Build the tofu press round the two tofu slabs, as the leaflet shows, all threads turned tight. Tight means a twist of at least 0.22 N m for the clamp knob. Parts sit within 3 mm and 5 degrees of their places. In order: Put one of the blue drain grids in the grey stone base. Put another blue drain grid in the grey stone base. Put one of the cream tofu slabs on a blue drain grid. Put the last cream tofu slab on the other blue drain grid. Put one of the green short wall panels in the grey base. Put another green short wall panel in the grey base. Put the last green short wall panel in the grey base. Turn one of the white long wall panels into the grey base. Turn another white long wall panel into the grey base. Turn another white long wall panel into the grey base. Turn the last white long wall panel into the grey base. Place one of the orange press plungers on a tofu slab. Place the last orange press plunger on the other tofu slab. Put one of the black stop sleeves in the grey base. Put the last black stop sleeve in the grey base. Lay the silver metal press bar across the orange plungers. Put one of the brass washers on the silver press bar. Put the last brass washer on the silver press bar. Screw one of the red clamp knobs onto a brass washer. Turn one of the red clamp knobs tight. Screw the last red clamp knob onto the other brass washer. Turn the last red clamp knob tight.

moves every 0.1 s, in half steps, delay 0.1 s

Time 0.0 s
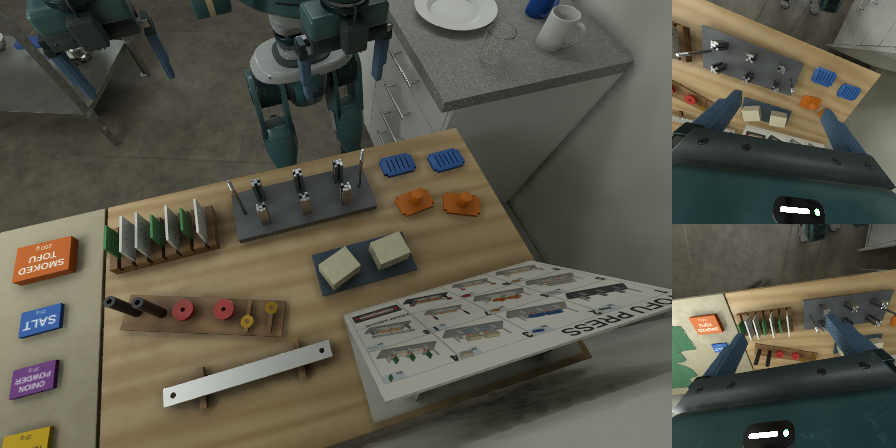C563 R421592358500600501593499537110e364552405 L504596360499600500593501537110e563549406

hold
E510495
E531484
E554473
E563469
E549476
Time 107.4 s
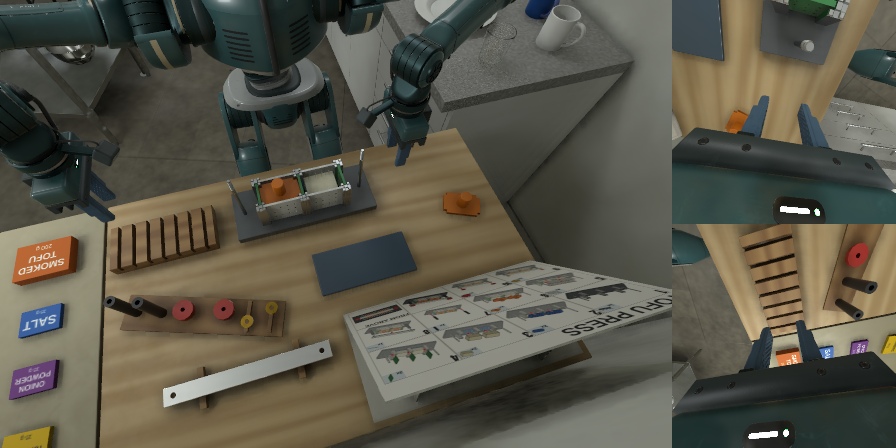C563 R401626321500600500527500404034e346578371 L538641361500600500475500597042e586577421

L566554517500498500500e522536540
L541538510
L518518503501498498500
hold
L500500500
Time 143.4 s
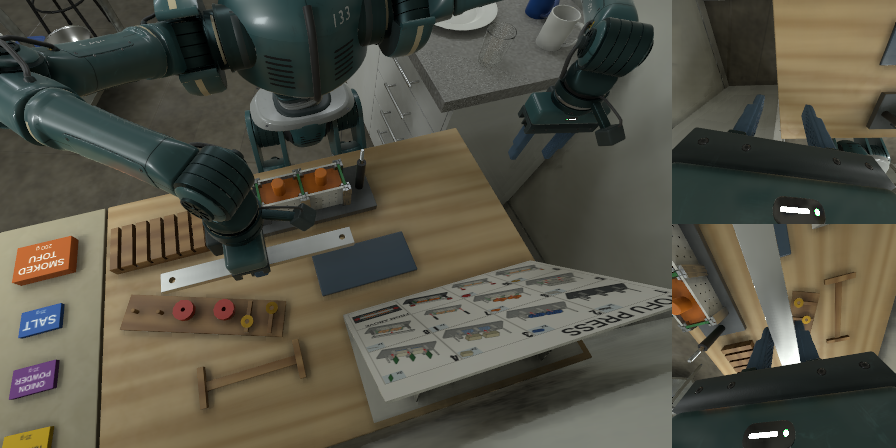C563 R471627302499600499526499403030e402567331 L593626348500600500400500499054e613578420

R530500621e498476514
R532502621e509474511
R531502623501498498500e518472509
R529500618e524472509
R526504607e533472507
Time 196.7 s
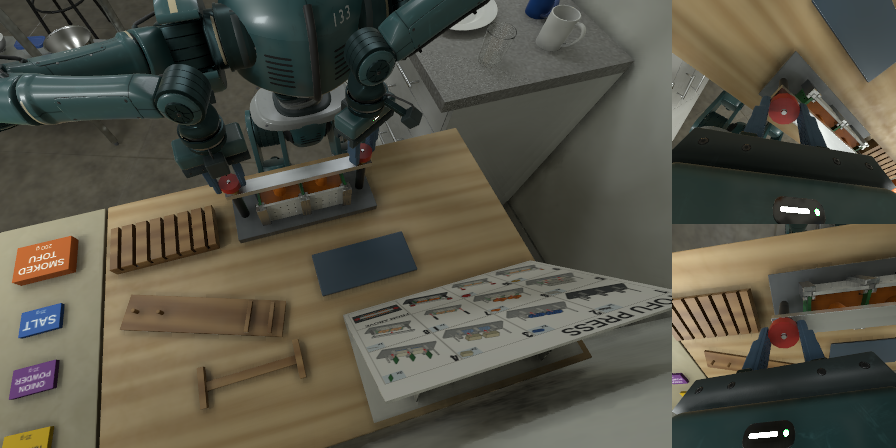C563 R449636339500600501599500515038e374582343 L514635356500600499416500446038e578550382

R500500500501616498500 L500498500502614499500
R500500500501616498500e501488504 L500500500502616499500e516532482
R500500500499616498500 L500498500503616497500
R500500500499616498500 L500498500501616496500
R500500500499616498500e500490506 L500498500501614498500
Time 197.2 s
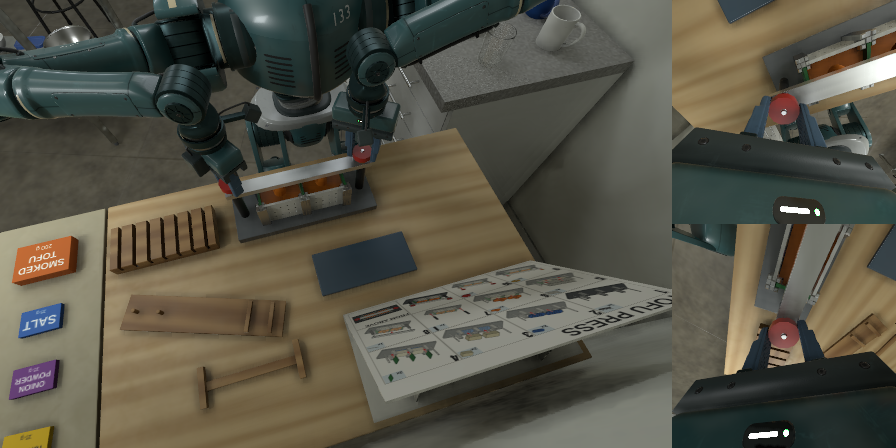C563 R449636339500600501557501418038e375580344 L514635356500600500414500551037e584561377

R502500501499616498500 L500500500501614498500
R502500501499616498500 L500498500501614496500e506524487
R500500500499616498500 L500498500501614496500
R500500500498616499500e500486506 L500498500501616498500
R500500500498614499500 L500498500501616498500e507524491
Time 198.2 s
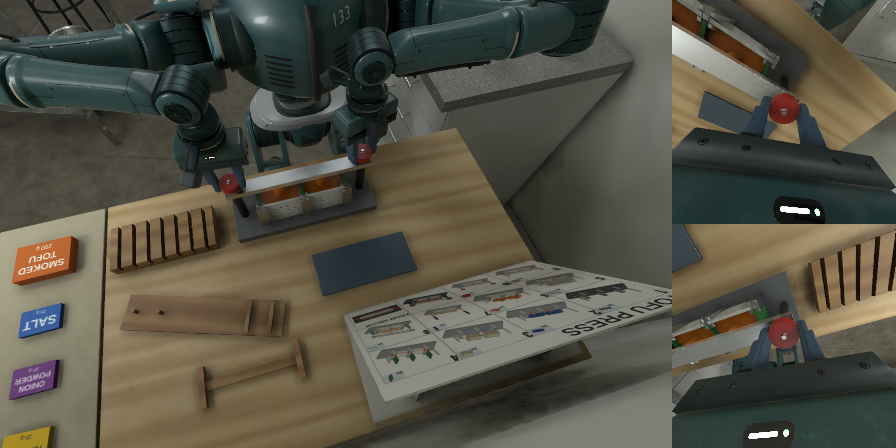C563 R449636339500600501400500506037e375574347 L514635356500600499592500538037e588577370

R502500501500616500500 L500500500502616499500
R502500501498616499500e505482505 L500500500503616497500
R502500501499612498500 L500500500501610496500
R502500501501590498500 L500500500501590498500e497510495
R500500500501560498510 L500500500501562498510
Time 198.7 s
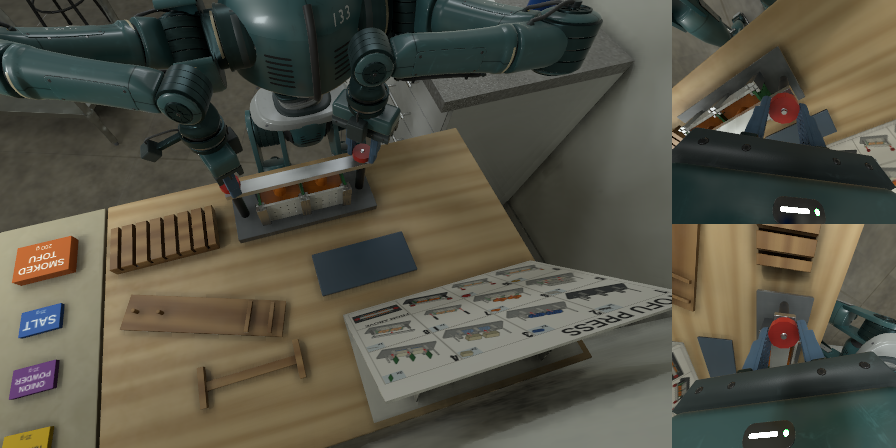C563 R449636339500600501457499591037e376570348 L514635356499600500578500437036e588583369

R500500500500512500509 L500500500501510498500
R500500500500462500500e500500500 L500500500501460498500
R501500498500420500500 L500500500500422500500
R500500500500396500500 L500500500498396501500
R500500500499388502500e497512495 L500500500498386501500e498474508
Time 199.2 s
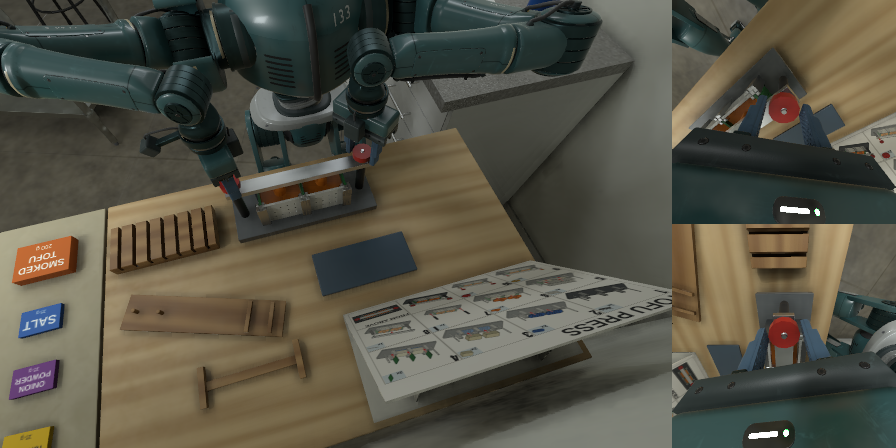C563 R450636339500600501436500577046e375572347 L514635356500600500591500459046e588580369

R500500500499384502500 L499500502499384502500
R500500500500384500500 L500500500499386502500
R500500500502386501500e497512497 L500500500500386500500e498472508
R498500499499386502500 L500500500498386501500
R500500500499384502500 L500498500498384501500
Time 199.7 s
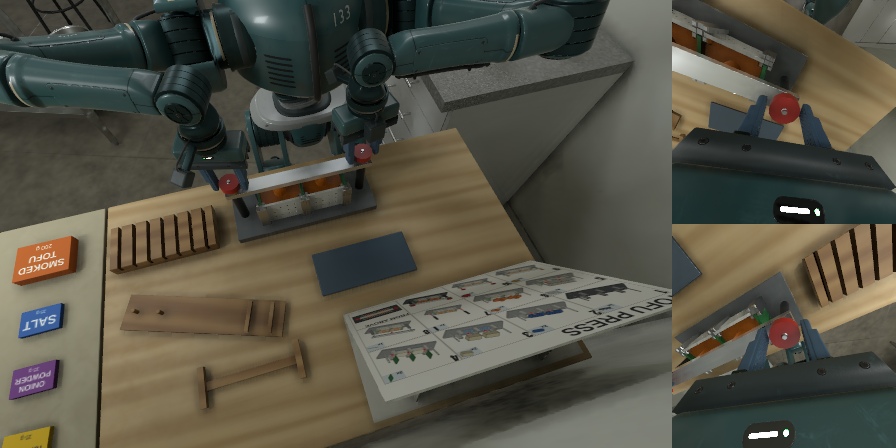C563 R450636339500600501403500477046e375575346 L514635356501600500577500563046e587573371

R500500500502384501500e499508496 L502500501499384502500e494472513
R500500500500386500500 L500500500499386502500
R500500500500386500500 L499500502498386501500
R500500500499384502500e501508496 L500500500498384499500e491470510
R501500498500386500500 L500500500498386501500
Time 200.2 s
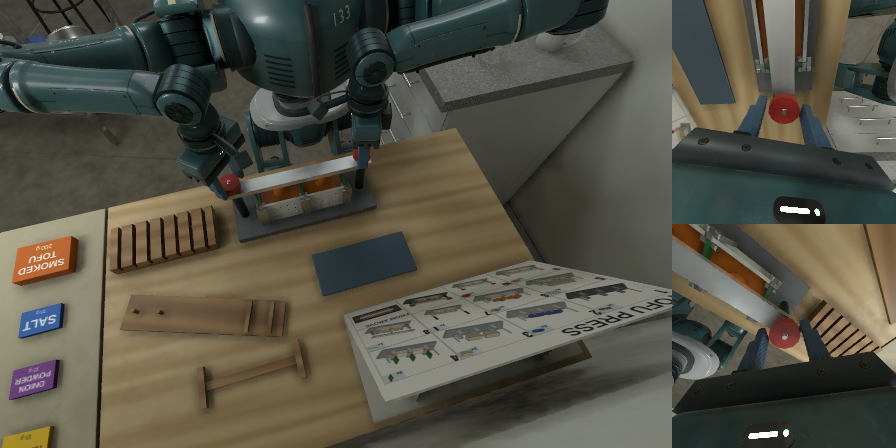C563 R450636339500600501477501403046e375578345 L514635356500600500478500597046e585565374

R500500500500386500500 L500500500498386501500e489466516
R500500500499386502500 L500500500499386502500
R500500500499386502500e501506496 L500498500499386502500
R500500500502384501500 L500500500498386499500
R500500500502386501500 L500500500498386499500e479462517
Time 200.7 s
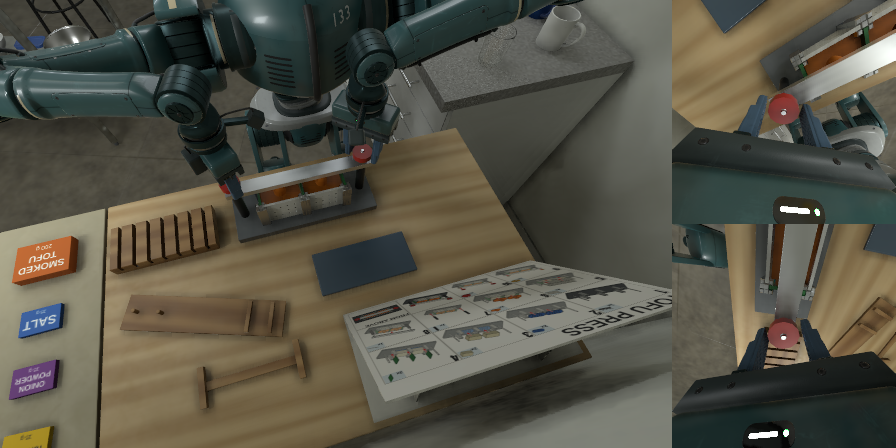C563 R450636339500600500577500436046e374581344 L514635356500600500403500524046e581556378

R500500500499386502500 L500500500498384501500
R500500500499384502500e499504498 L500500500498384501500
R499500502499384502500 L499500502499386502500
R500500500500386500500 L500500500499386502500e471460523
R500500500502384501500 L500500500498384499500
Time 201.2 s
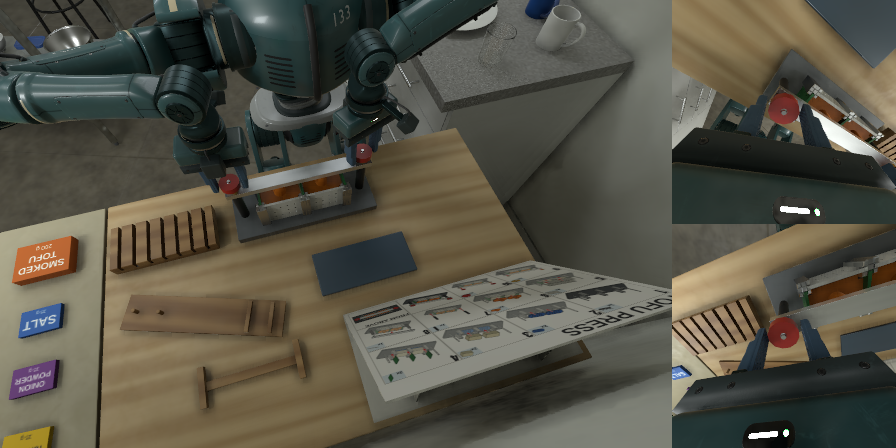C563 R450636339500600500592500540046e374583343 L514635356500600500435500424046e575546384

R500500500499388502500e501504498 L500500500498388499500
R500500500499410502500 L499500502500410500500
R500500500500436500500 L502500501500436500500
R500500500500466500500 L500500500498466499500
L500500500500490500500
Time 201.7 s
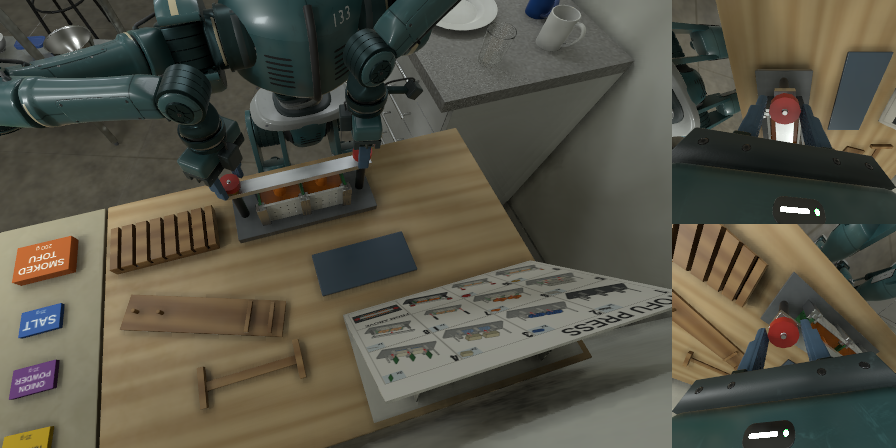C563 R449636339500600501533499595046e374585342 L514635356501600500513500401046e567539389

R500500500500498500500
hold
hold
R500500500500526500460 L500500500500526500460
R500500500500554500460 L500500500500554500460
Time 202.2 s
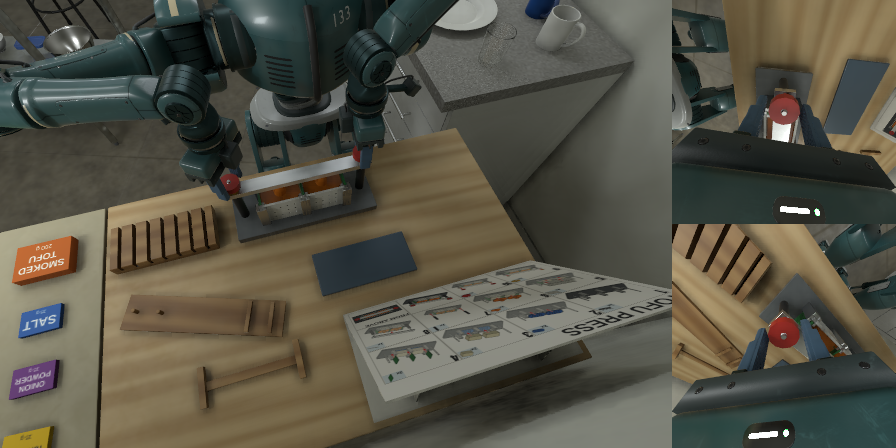C563 R449636339500600501533499594046e374585342 L514635356500600500512500401046e568540388

R501500498500582500460e501488502 L500500500502580501460
R500500500500604500463 L498500501502604501463
R500500500501614498500 L499500502502614499500
R500500500499616498500e499492504 L499500502502614499500
R500500500499616498500 L499500502502614499500
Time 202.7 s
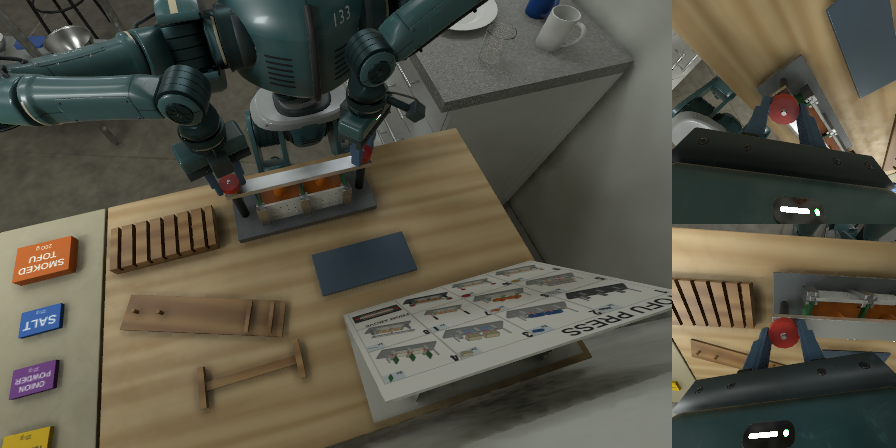C563 R449636339500600501595500532037e375583343 L514635356500600499429499429036e577549382

R500500500499616498500 L499500502502616499500
R500500500499616498500e500488506 L499500502503616497500e518534482
R502500501499616498500 L499500502503614497500
R502500501499614498500 L499500502504614495500
R502500501497614497500e498492506 L499500502504614495500
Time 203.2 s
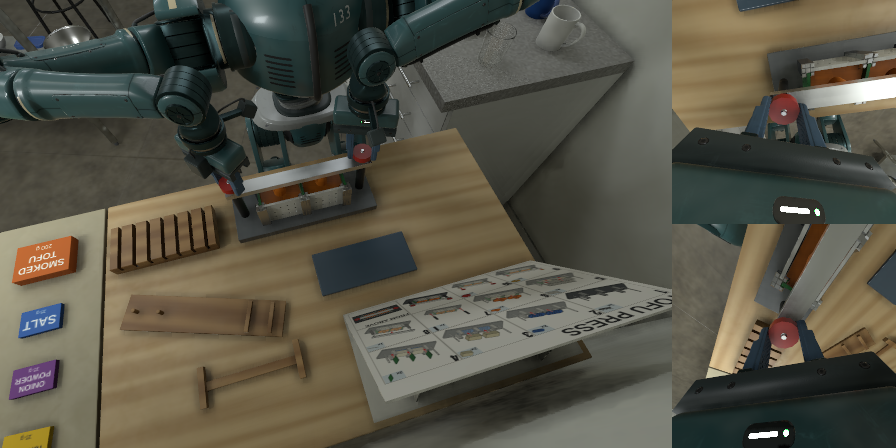C563 R449636339500600502571502429037e375580344 L514635356499600499405499531036e584560377

R502500501496616499500 L500500500503616497500
R502500501496616499500e498488506 L500500500501616496500e504524487
R502500499496616499500 L500500500501616496500
R502500499496616499500 L500500500501614496500
R502500499496616499500e501488504 L500500500501614496500
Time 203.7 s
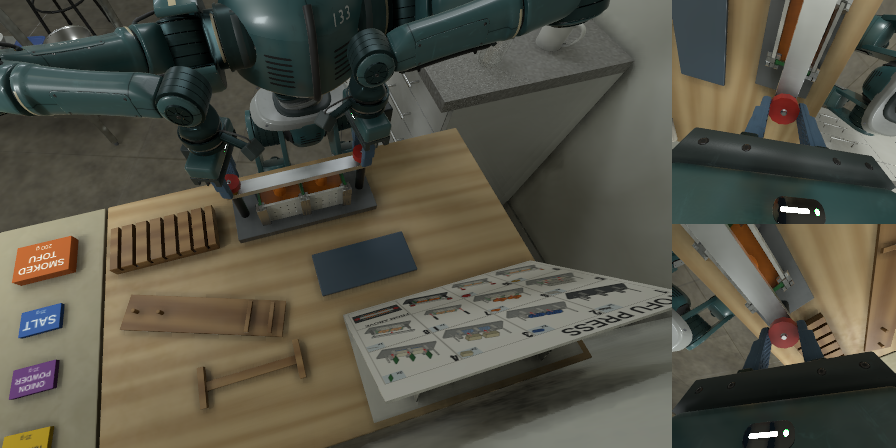C563 R449636339500600502468502405037e375578345 L514635356499600500486500599036e586568374

R502500499496616499500 L500498500501616498500
R502500499496616499500e500484506 L500498500501616498500e503522490
R502500499496616501500 L501498498501616498500
R502500499496616501500 L501498498501616496500
R502500499498614499500e503486505 L501498498501616496500e498520491
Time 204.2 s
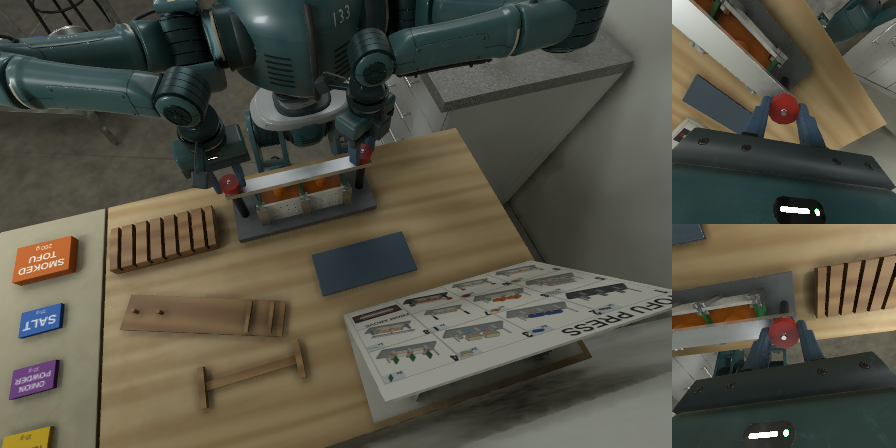C563 R449636339500600502401501487037e375575346 L514635356499600499583501557036e588576371

R501500498498614499500 L501498498503614497500
R502500499498616499500 L501498498503614497500
R502500499498616499500e505482504 L501498498501614496500e496516491
R502500501498612499500 L501498498501612496500
R502500501498590499500 L499498498501592496500
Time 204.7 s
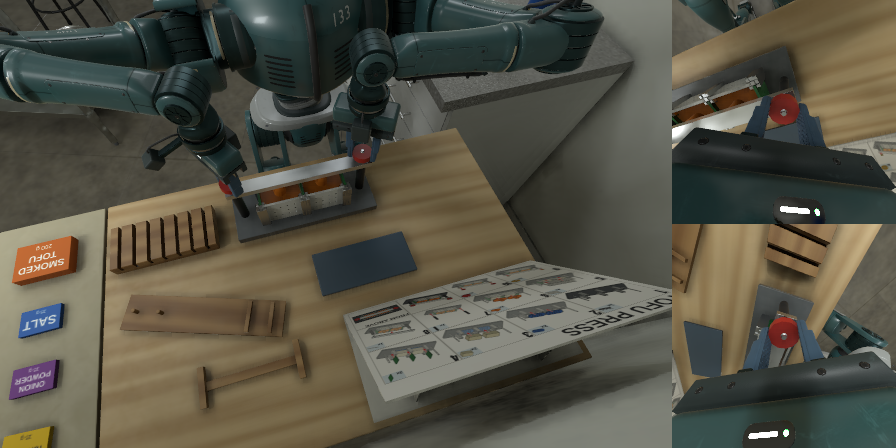C563 R449636339500600501444499583037e375571348 L514635356499600500588501452036e589583369

R502500501498562499510 L499498498499562496510
R502500501498510499500e506494502 L499498498499510498500
R502500501498460501500 L500500500501460498500
R500500500498420501500 L502500501501420498500e496474505
R500500500500394500500 L500500500498396499500
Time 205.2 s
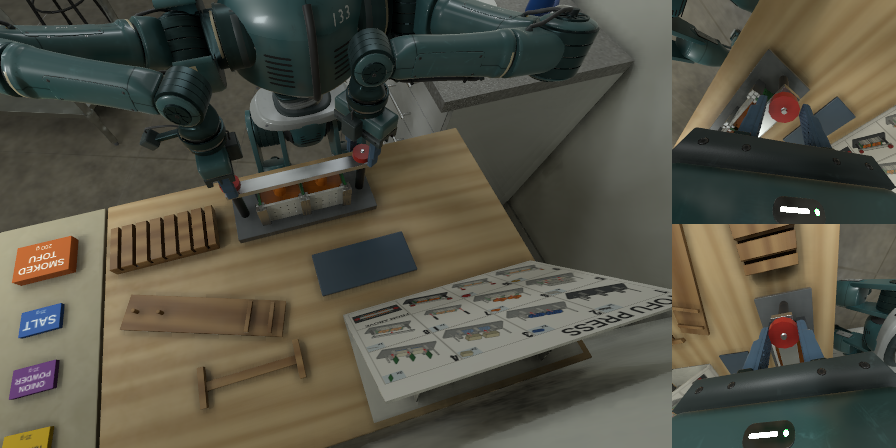C563 R449636339500600501457499590037e375571348 L514635356500600500580500441046e588582369

R500500500499384502500e500510494 L499500502498388501500
R501502498498384501500 L499500502499386502500
R500500500500386500500 L500500500499384502500
R500500500500386500500e497510497 L500500500498384501500e497472510
R500500500500384500500 L500500500498386501500
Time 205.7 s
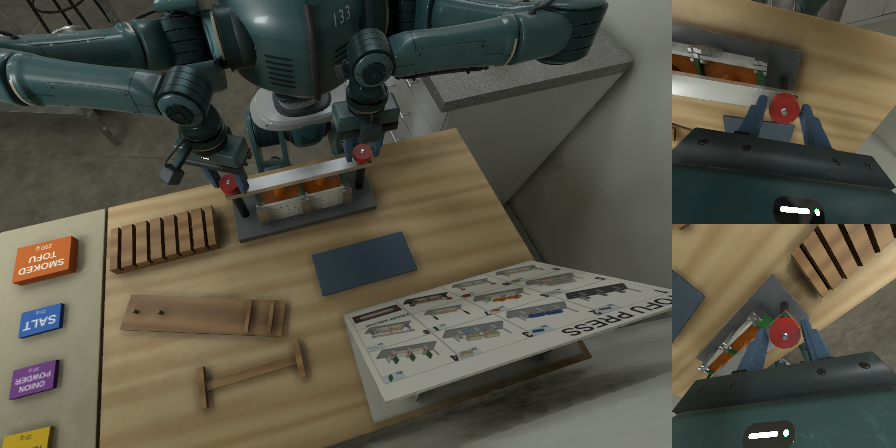C563 R450636339500600501400500503047e375575346 L514635356500600500590500544046e587575371

R499500502499386502500 L500500500499386502500
R500500500499386502500e499510496 L500500500499384502500e495472511
R501500498500384500500 L500500500498384499500
R500500500500384500500 L500500500498386499500
R498500499499386502500e501506498 L500500500498386501500e494470513
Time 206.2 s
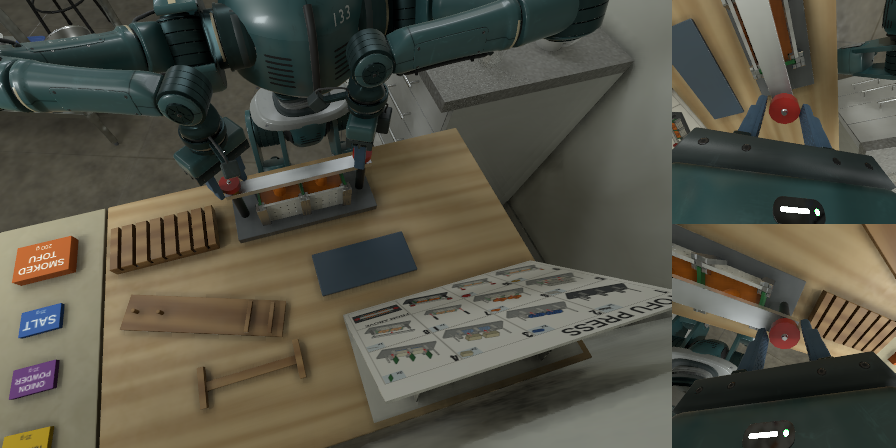C563 R450636339500600501453501412047e375578345 L514635356501600500501500600046e585568373

R500500500501386502500 L502500501498384501500
R500500500502386501500 L502500501498386501500
R500500500500386500500e499508498 L500500500499386502500e489468516
R500500500500384500500 L498500499498386501500
R499500502499384502500 L499500502498386501500
